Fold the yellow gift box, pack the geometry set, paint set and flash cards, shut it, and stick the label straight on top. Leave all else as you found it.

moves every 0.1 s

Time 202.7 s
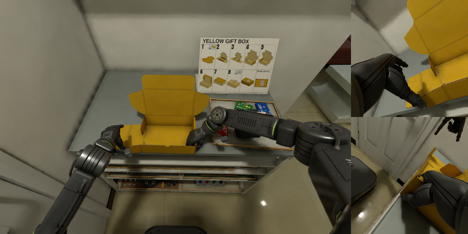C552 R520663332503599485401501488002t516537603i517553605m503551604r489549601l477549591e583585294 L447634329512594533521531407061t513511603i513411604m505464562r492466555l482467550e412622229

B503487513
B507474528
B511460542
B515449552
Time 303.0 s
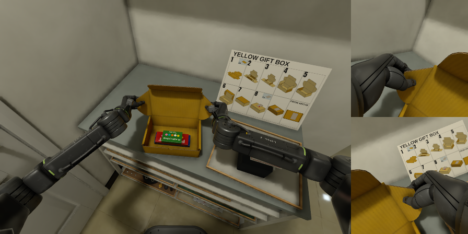C552 R531622359449550570580499559000t513533604i518544605m504544604r489543602l477544592e598595275 L462622367565551556565501424000t513466604i518456605m503456605r489456603l477456592e399606267

R471500484505521501500e429577470 L521502480505477498500
R471504482506519501500e420578456 L524503478506481497500
R477510479507515501500e431562452 L523508475508487497500t500484493i498510496
R482515475509509500500t500514494e453539456 L517512472509492498500
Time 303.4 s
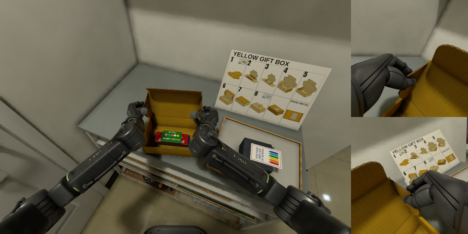C552 R524622354465545583591497540000t514534604i519547606m504545605r489541601l477542591e576618264 L467622360551546573581504441000t514465604i518452606m503455605r489459602l477458591e411616262

R486519473512504499500e472526458 L510519470512496498500
R489524472514501499500e483519458 L506524470514499497500t499486494m501507497
R491529474514499499500t499512495i498487495m500492496e487515459 L504529472514501497500
R492532476512498499500e488512462 L504532475512502498500
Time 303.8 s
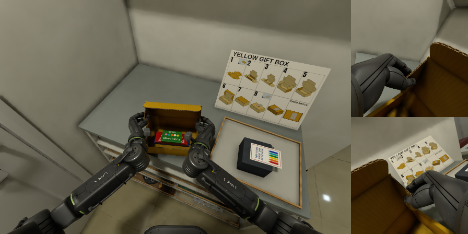C551 R521629345471530591593489534001t514535603i519550606m503547606r489541601l477541591e569625251 L468629351548531582584512447001t513464603i517449606m503451607r489457602l477458591e413621253

R493534480509498499500e488509467 L504535479509503499500t499488495m501510496
R493532485506498499500t499511496e488507474 L504532484506503499500
R494523491e492504484 L505523491
Re496502492
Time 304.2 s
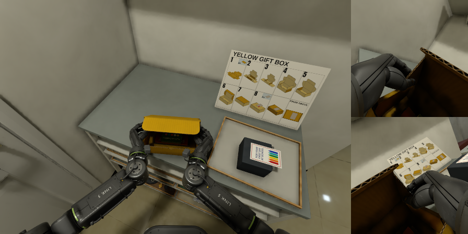C551 R521637340471523593593485533002t513535603i519551606m503547606r489541601l477541591e565628242 L467637346549524584584516447002t512464604i517449606m504451607r489457602l477458591e414623246

hold
hold
hold
R499501502 L502502501t500490496i500513495m500510495r501502499
R502501502t499507498i498487496m501493497r501500500e500500494 L499502501t500496498i500506498m500504498r500501500
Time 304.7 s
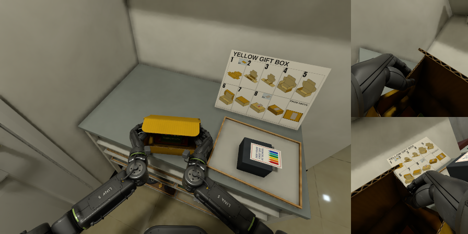C551 R520638340471523593593485533002t513535603i519551606m503547606r489541601l477541591e565628241 L467638346549523584584516447002t512464604i517449606m504451607r489457602l477458591e414623245

R505500501t499505499i498488496e500500491 L497501501t500501500i500499500m500499500r500499500
R506500501t499504499i499489497m501494497e500500490 L495500501t500501500l500499500
Rt500504499i499491497e501500493 Lt500501500i500498500m500497500r500498500l500497500
Rm500497498r499501501 L497499498t500502500i500497500m500497500r500497500l500496500
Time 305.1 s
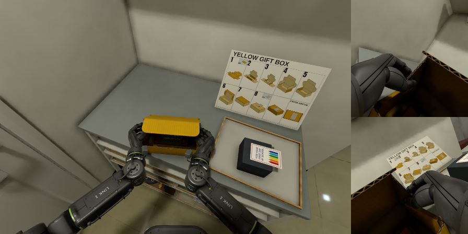C552 R522638340470524592593485534002t512531605i518547606m504544604r490541601l477541591e564628237 L466638346550524583583515446008t512469604i517448606m503449607r489456603l477457591e412622245

R502500499i499494497 L496498485t499503500i500495500m500494500r500495500l500495500
Rm500499500 L494496470t500510499i500492499m500491499r500487500l499486500e485495481
Rt500506498i500495498 L493494458t500517499i500489499m500488499r500484500l499481500e480492473
Rt499506498i500497499m500501501r500499500 L492492453500501501500t500518499i501491499m500490499r501488500l499485501e477489471
